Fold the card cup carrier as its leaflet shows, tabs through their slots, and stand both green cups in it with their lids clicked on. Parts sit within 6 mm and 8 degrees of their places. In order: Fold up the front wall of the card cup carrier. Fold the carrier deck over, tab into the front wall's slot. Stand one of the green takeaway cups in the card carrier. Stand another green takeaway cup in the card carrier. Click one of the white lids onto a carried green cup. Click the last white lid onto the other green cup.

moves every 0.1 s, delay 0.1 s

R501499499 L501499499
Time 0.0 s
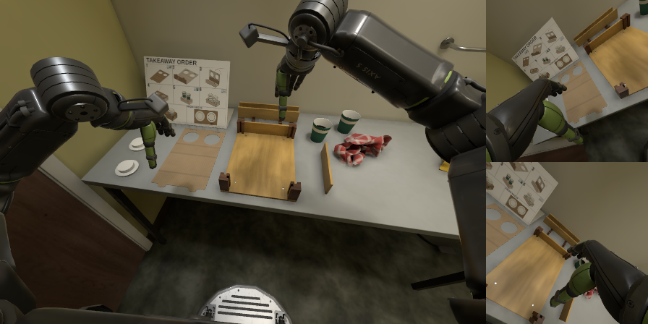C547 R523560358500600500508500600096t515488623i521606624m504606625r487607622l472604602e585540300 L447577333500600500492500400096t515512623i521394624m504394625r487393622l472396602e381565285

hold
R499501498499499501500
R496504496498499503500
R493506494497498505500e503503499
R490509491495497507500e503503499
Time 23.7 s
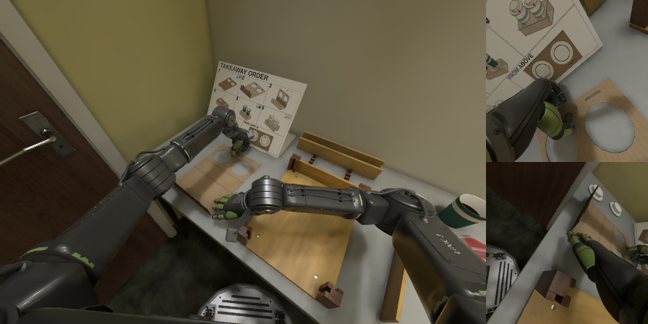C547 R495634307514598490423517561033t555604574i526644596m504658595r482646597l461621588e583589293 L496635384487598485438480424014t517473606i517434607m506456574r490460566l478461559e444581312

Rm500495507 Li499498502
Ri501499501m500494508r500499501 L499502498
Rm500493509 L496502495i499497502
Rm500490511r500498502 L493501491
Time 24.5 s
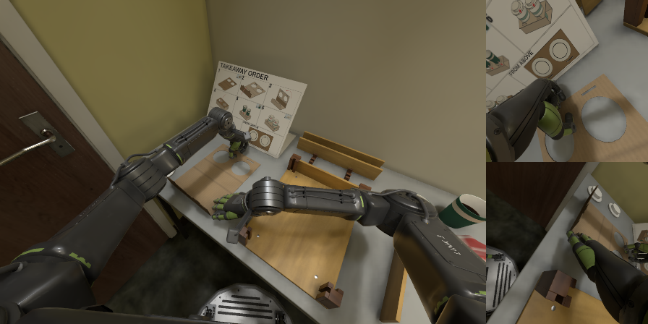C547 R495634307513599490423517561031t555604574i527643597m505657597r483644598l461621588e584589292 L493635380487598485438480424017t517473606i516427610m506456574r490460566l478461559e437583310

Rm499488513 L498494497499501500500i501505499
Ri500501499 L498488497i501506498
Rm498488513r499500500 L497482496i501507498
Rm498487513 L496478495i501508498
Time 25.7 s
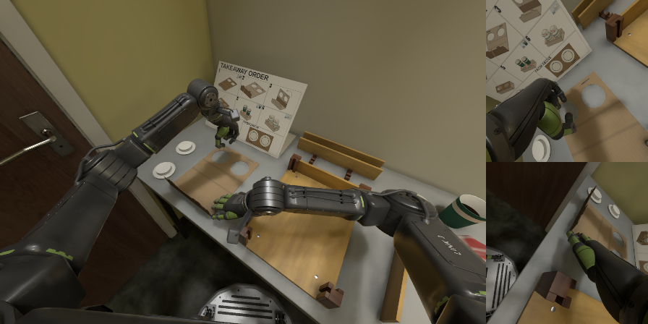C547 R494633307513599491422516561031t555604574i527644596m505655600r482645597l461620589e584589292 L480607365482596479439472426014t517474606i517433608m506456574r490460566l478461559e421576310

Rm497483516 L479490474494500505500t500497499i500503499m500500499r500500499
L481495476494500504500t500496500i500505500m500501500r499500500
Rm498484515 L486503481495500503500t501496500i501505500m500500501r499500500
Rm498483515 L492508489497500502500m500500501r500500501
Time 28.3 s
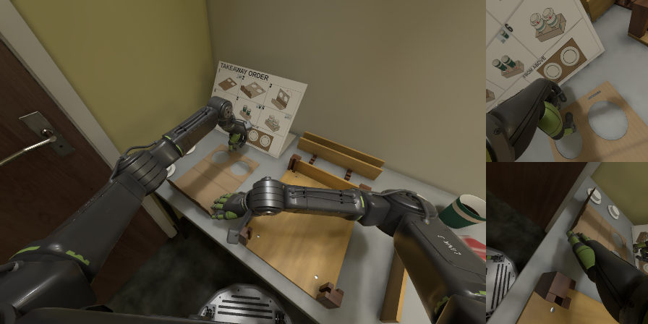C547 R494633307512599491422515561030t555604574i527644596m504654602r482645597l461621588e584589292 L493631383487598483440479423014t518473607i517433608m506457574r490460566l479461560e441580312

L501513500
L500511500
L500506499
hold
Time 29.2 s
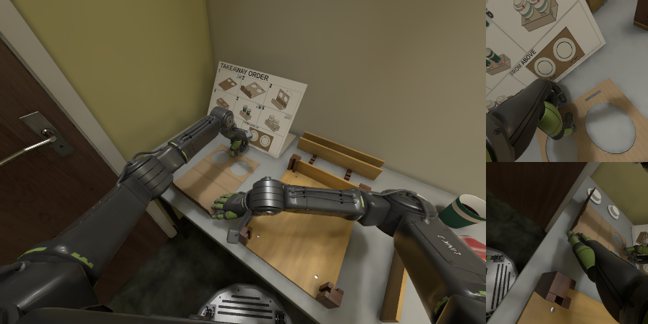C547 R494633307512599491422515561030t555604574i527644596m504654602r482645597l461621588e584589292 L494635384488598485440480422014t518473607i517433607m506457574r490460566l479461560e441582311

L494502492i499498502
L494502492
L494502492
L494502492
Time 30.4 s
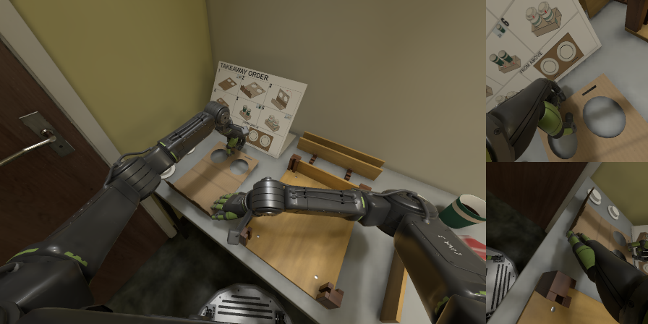C547 R494633307512599491422515560029t555604574i527644596m506651604r482645597l461621588e584589292 L491628380487598484440480422015t518473607i517431609m506457574r490460566l479461560e434581311

Rm495485514 Li501508497
Rm494485513 L500500498
Rm494484513 L499498497i501508497
Rm493484513 L497490495500499500500i501507497
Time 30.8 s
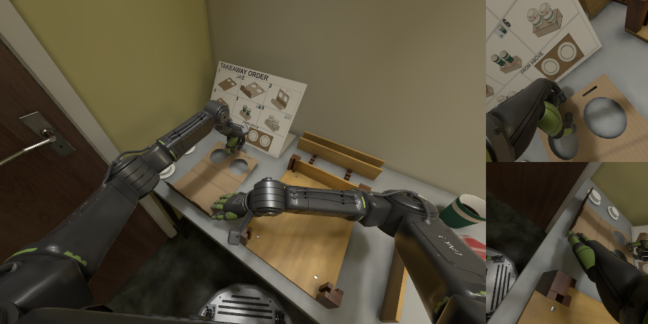C547 R494633307511599492421514560029t555604574i527644596m506651605r482645597l461621588e584589292 L491628380487598484440480422014t518473607i517432608m506457574r490460566l479461560e434581311

Rm493486512 L495482492500498500500
Rm493487511 L492477488
Rm492488511 L490475486499499501500
Rm492488510 L488476482498499501500
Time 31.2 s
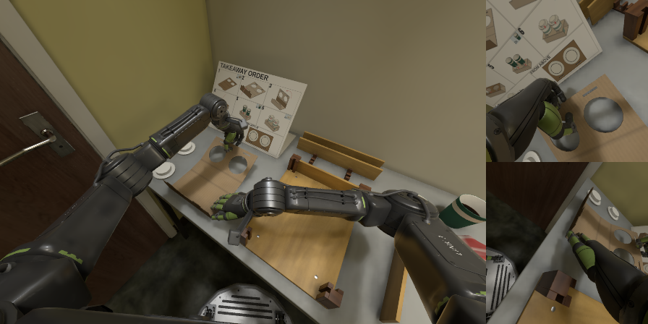C547 R494633307512599491421514560029t555604574i527644596m506652604r482645597l461621588e584589292 L488617376488598484443480421013t517473607i517434606m506457574r490460566l479461560e429579311

Rm492488510 L486476479497500501500
Rm492488510 L484478477496501502500
L483480476495500504500i500502501
Rm493488511 L482483474494500504500
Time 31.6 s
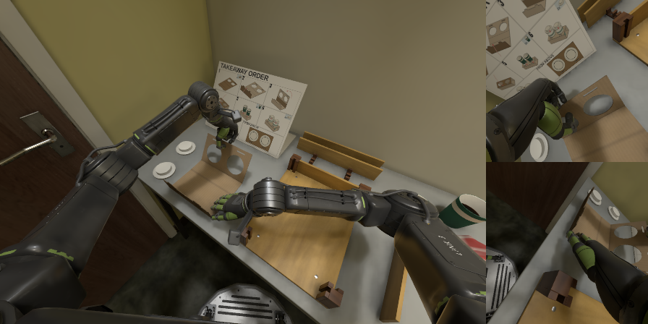C547 R494633307512599491421515560029t555604574i527644596m504652603r482645597l461621588e584589292 L481608366484596479443474422011t517473607i518437606m506457574r490460566l479461560e421577310

L482487474494500504500t500498500
Rm493488511 L481492475494500504500t500497499m500500499r500500499l500500499
Rm493488511 L483496477494500504500t500495498i500503499m500500497r500500497l500500497
L488503483496500503500t500494497i501505498m500500497l501500497
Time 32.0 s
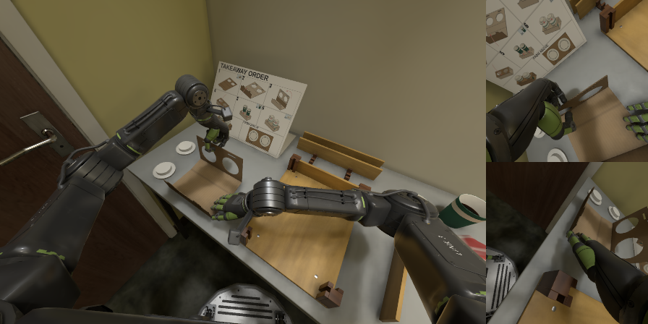C547 R494633307512599491421515560029t555604574i527644596m504652603r482645597l461621588e584589292 L474605357479594472445465424008t518470606i518437607m506457573r490460565l479461558e414576308

L493508490i501505498m500500497r500500497l501499497
Rm493489511 L497506495499500501500t501496499i501504499m500500497r500500497l501499497
Lt500500501i500501501m500500497r500500497
Rm493490510 Lt500500501i500501501m500500497r500499498l500499498
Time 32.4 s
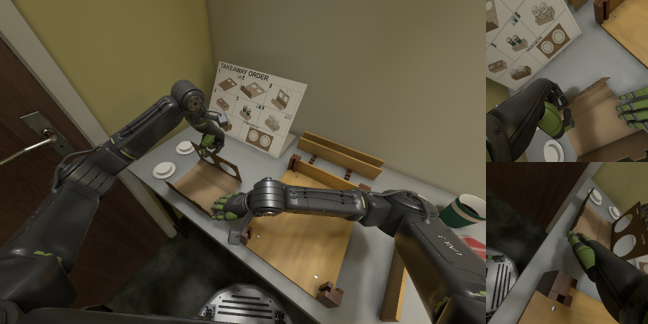C547 R494633307512599491421515560029t555604574i527644596m504652603r482645597l460621588e584589292 L472607354478593470446463425001t518465604i519442605m507457569r490460561l479460555e412577306

Lt500502502i499497502m500500505r500500504l500501504
Li499496503
Rm492490509 Lm500500503
Li499498502m500499502r500500502l500500502
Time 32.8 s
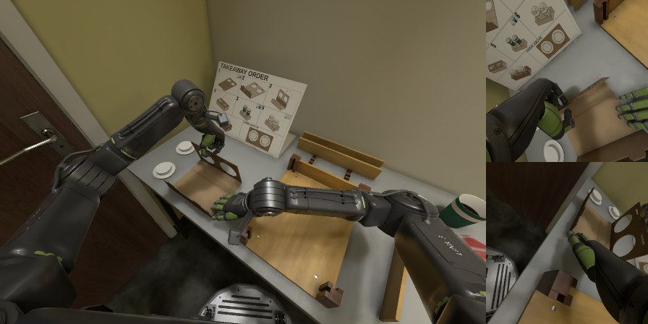C547 R494633307512599491421515560029t555604574i527644596m504653603r482645597l460621588e584589293 L472607354478593470446463425005t518467606i518438609m507457572r490460565l479461558e412577307

L499501500
hold
Rm493491509 Li500500499
Li500501499
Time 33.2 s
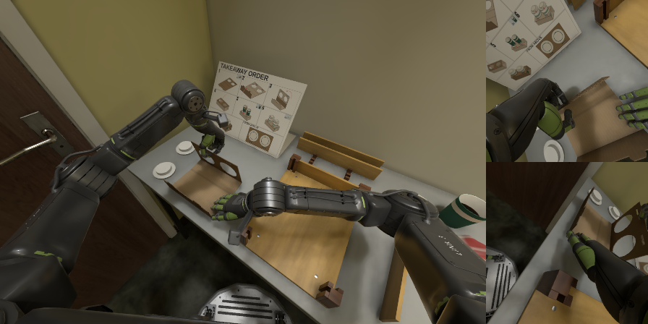C547 R494633307512599491421515560030t555604574i527644596m504653602r482645597l460621588e584589293 L471608354478593470446463425006t518467606i517437609m507456574r491460566l479461559e412577306

hold
Li500502499
Rm497490510
Li500502499
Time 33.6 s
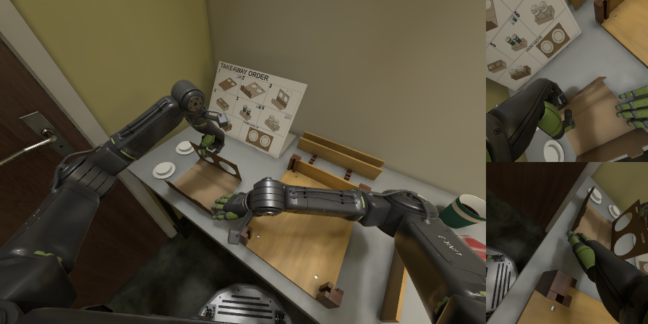C547 R495633307513599491422515560030t555604574i527644596m501655601r482645597l460621588e584589292 L471608354478593470446463425005t518467606i518437608m507456574r491460566l479461559e412577306

Rm498490510 Li500502499
Rm499489511 Li500503499
Rm499488512l500499500
Rm500488512
Rm500488512
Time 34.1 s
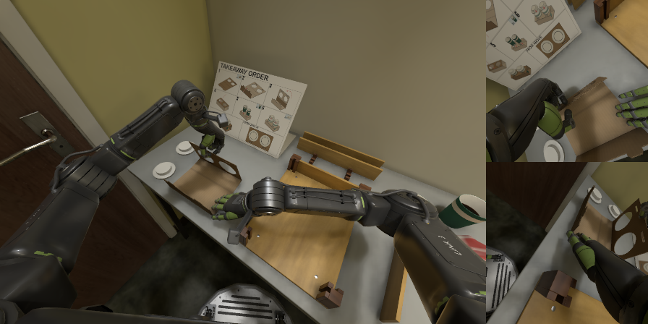C547 R495633307513599491422516561030t555604574i527644596m501655600r482645597l461619590e584589292 L471608354478593470446463425004t518467606i518439608m507456574r491460566l479461559e412577306

Rm501487512l499504495 Lt499496500i500501500
Li500499500
Rm501487513
Rm501487513 Lt500498500
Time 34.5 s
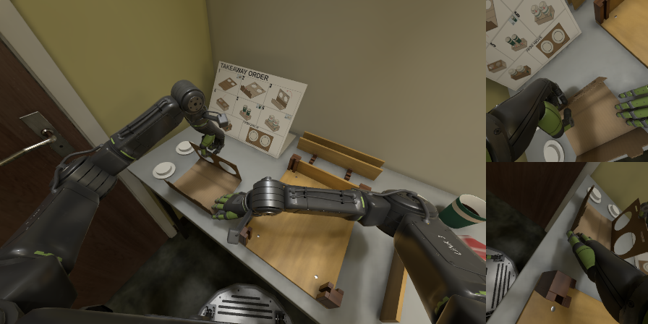C547 R495633307513599491422516561030t555604574i527644596m503654600r482645597l461620589e584589292 L472608354478593470446463425001t517463606i518438608m507456574r491460566l479461559e412577306

hold
Lt500501500
Rm501486514 Lt500502499i500502499
Lt501500498i501504498m500500498r500499498l500500498
Rm501486514 Lm500500497r500500497l500500497
Lt500498499m500500497
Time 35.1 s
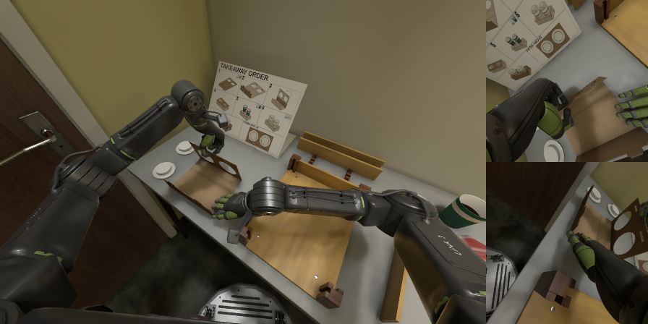C547 R495633307513599491423515561030t555604574i527644596m504654601r482645597l461620588e584589292 L471608354478593470446463425000t518463605i519440606m507456572r491460564l479461558e412577306

Rm501486514 Li500502500m500500497r499500497l500499498
Lt500499500m500500497
L500499499501500499500i500502500r500499498l500499499e496498499
L499500500504500497500t500498500
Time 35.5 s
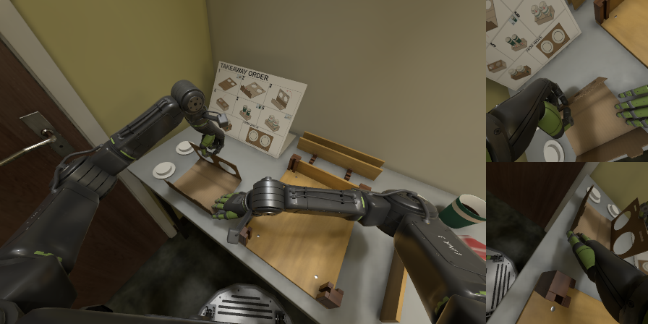C547 R495633307512599491423515561030t555604574i527644596m504654601r482645597l461620588e584589292 L471608354478593471445463425000t518463605i518441607m507456569r490460561l478460556e411577306

L498501500506499495500i500503499
L497502500507498495500t500497499m500500499l501500499
Rm501485514 L497502500508499495500i500504499r500499498
L497502500508499495500t500496498i501504498m500500498l500500498
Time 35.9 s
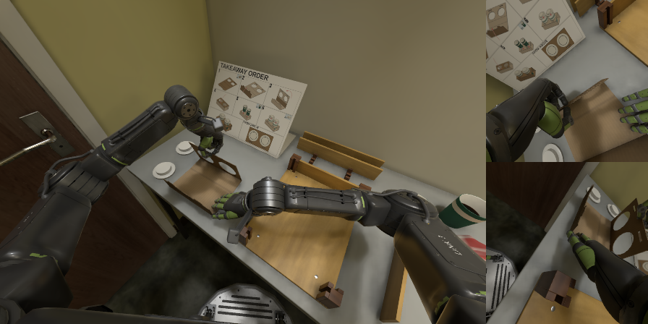C547 R495633307512599491423515561030t555604574i527644596m504654601r482645597l461620588e584589292 L471609355487597482444478420000t518461605i519443607m507456567r490459560l479460554e406579302

L495501497509499494500t500495498i501505498m500500498r499499498
L491498490511499492500m500499498r499499498l500499498
Rm501485514 L486496483513499491500t500495498i501506498m500499498r500499498
L484495480514500491500t500494497m500499498r500499498l500499498
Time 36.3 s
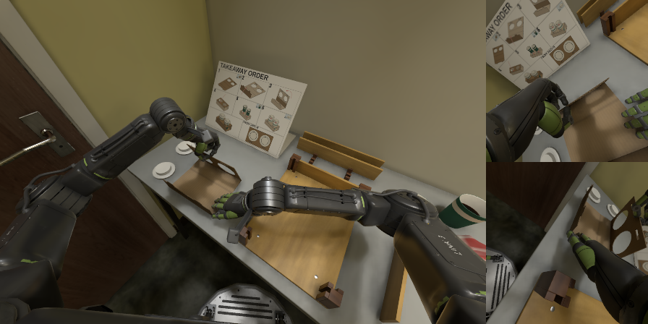C547 R494633307512599491423515561030t555604574i527644596m505654602r482645597l461620588e584589292 L468608351497600496444495417000t518460605i519443607m507455565r490458558l478459552e395583293

L484497478514500490500i501507497m500500498
Rm499485514 L484499476513500490500
L483501474513500491500i501508496r500500499
Rm497485514 L482505473514500491500
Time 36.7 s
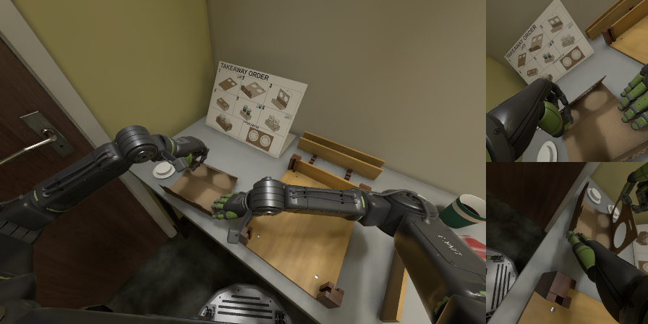C547 R494633307512599491422515561030t555604574i527644596m507653602r482645597l461620588e584589292 L462608342512598518445521419000t518459605i519444607m507455563r490457556l478458551e380583274

L481509472513500491500i501506497
Rm496485514 L481512473512500492500t500494497i501505498
Rm496485514 L482514475510500494500e480466460
Rm496485513 L486515478508500495500i501504499e487468472
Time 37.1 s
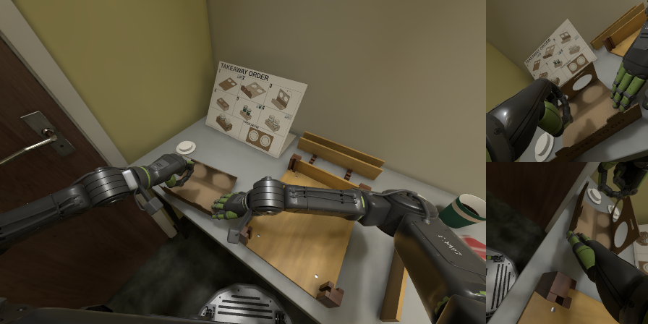C547 R495633307512599491422515561030t555604574i527644596m506653602r482645597l461621588e585589293 L454613331523591535449542425000t518458605i519447606m507455563r490457556l478458551e368571253

Rm496485513 L491513483505501497500t501495497e492477482
L497508491502501498500t501494497i501505498e497489493
Rm496485514
Lt500494497
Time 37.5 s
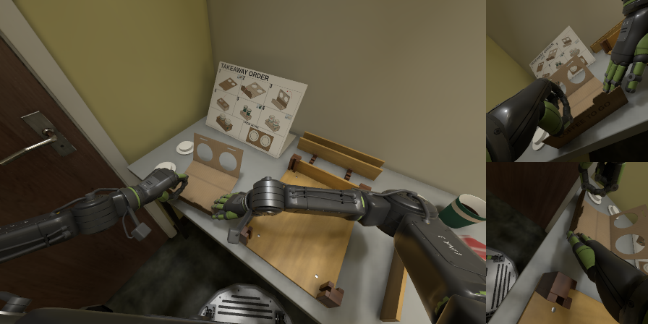C547 R495633307512599491422515561030t555604574i527644596m505653602r482645597l460621588e585589293 L452616327527588539450547427000t518458605i520447606m507455563r490457556l478458551e366565248

Rm495484515
Rm495485515 Lt500497499i500502500m500499498r500499498l500499499
Lt500499500i499500501m500499500r500499500l501500500
L501499501t500500499m500501502r500501502l501501502
Lt500499499m500501504r500502504l501502503
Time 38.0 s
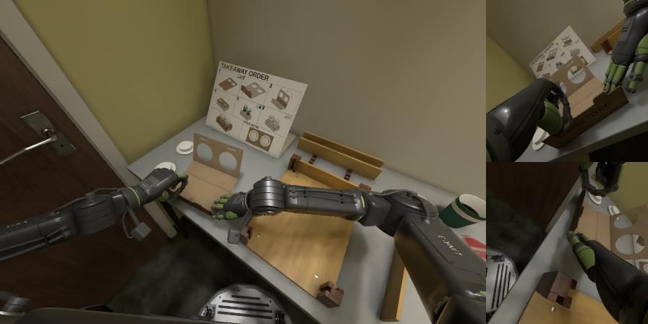C547 R495633307512599491422515560030t555604574i527644596m505654602r482645597l460621588e585589293 L451616327527588539450547427000t518458606i519447607m507454562r490457556l478458551e366565248

Rm495484514 L501500501m500501504
Lr500501502l500500502
Rm495485513 Lm500500502l500500501
R501500500500500500500 Lr500500501l500500501
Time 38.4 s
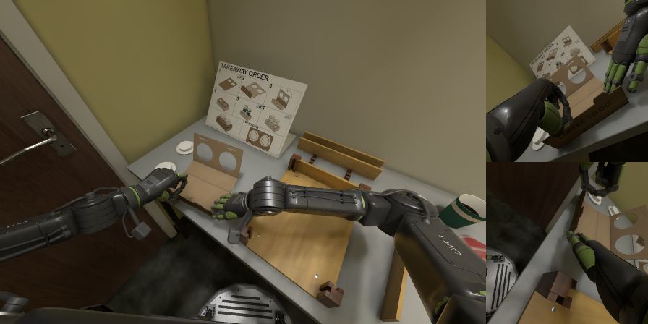C547 R495633307512599491422515560030t555604574i527644596m504653602r482645597l460621588e585589293 L451616327527588539450547427000t518459606i519446607m507456567r490459559l478460554e366565248

hold
Rm498489509
Rm500489508
R502502499m500491508
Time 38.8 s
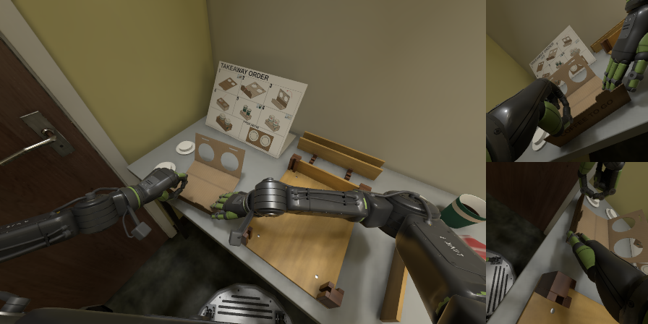C547 R494632307510599493421512560026t555604574i527644596m501646609r482645597l460621588e585589292 L451616327527588539450547427000t518459606i519446607m507456568r490459560l478460554e366565248

Rm501492506
R503498499m501494506e497494502 L501494500e500495500
R503490499t499500500e497486502 L501486500e500487500
R502481499m502495504e497480502 L501478500e500479500
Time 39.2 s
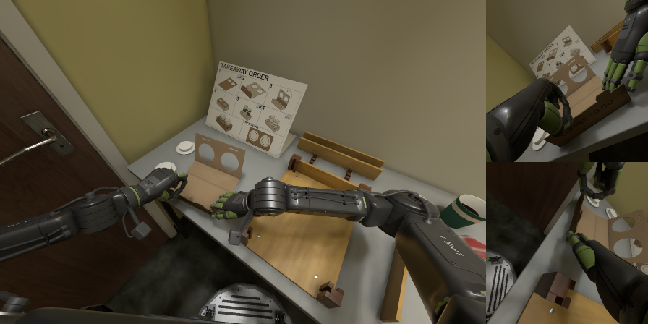C547 R494633307511599493421513560025t556604574i527644596m502644611r482645597l460621588e585588292 L451616327527588539450547427000t518459606i519446607m507456568r490459560l478460554e366564248

R501474499m502504497e497477502 L501474499e499475500
R500474500t501500500m502511489e498477502 L501475499e500476500
R500476499m501510491e499478501 L501477499e500478500
R501479499m500507493e500479500 L501479499e500480500
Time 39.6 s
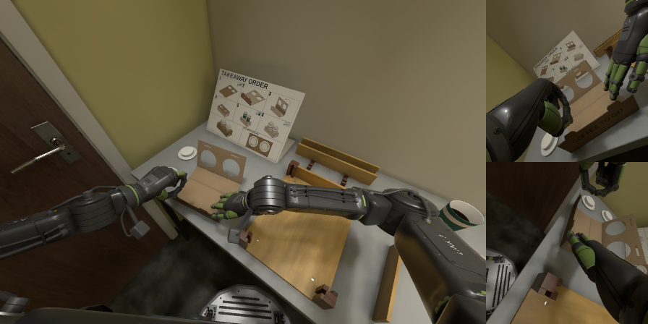C547 R494632307512599491422515560028t556604574i527644596m504650605r482645597l460621588e584588293 L451615327527588539450547427000t518459606i519446607m507456568r490459560l478460554e366564248

R501484499e500481499 L501484499e501484499
R501492499e500489499 L501492499
L501498499
hold
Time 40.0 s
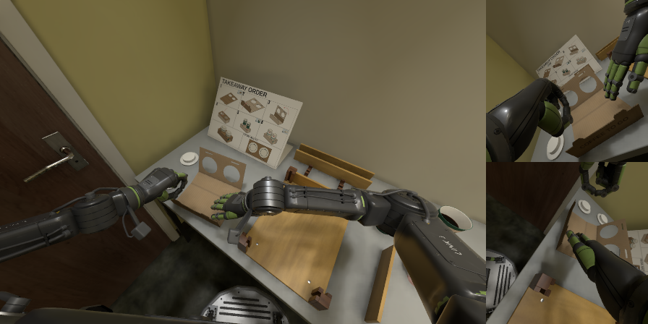C547 R494633307512599491422515560030t556604574i527644596m504653602r482645597l460621588e584589292 L451617327527588539450547427000t518459606i519446607m507456568r490459560l478460554e366566247

hold
hold
R503507502499497499500 L506497507497498502500
R505516504498494498500 L513495515493497504500t500499500i500500499m500500502r500500502l501500501
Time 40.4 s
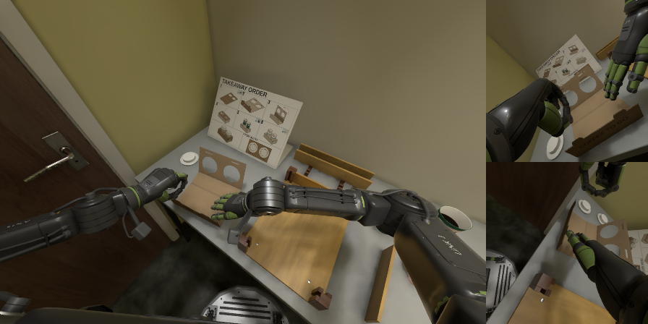C547 R495633307513599491421515560030t556604574i527644596m504653602r482645597l460621588e585589292 L451616327526589538451546427000t518459606i519446607m507456568r490459560l478460554e367567249

R505520505498493497500 L522494523489497506500t500503500i500497500m500501504r500501503l501501503e521547534
R505518505498494498500 L529494528486498508500t500507501i499494501m499501504r500502504l500501504e534553550
R503510502499496499500 L532493530485498509500t500508501i499493501m499501504l500501504
L532491531485497510500m500500502r500500502l500500502
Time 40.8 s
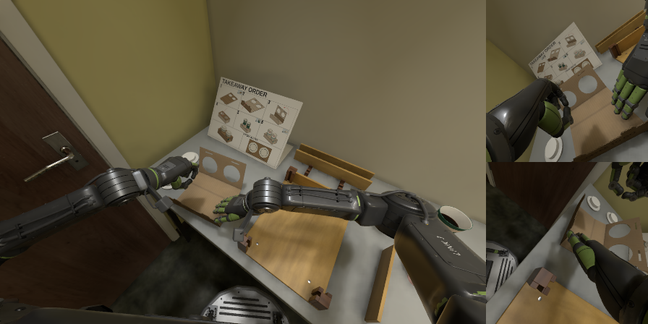C547 R497642309517598489417521552030t556604574i527644596m504653602r482645597l460621588e585590292 L461615338516596523450528418000t518463606i518442608m506457572r490460564l479461558e380587269

R501499498500500500500 L530492530485497510500t500505501i500496500m500499502
L529494530485497509500t500505501i500496500r500499501
L527497531486497509500t500504500
L525500531487498508500
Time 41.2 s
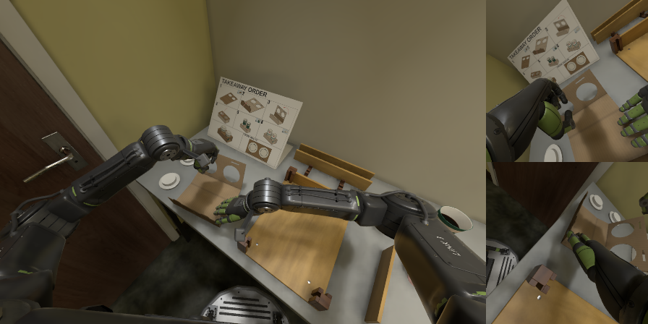C547 R496642309518598489417521551030t556604574i527644596m504653602r482645597l460621588e584590291 L473613351501600500451501413009t518470607i518436608m506456574r490460565l479461559e402589294

L523505531488498507500
L520509529489499507500
L516509522491500505500
L511507515494500503500
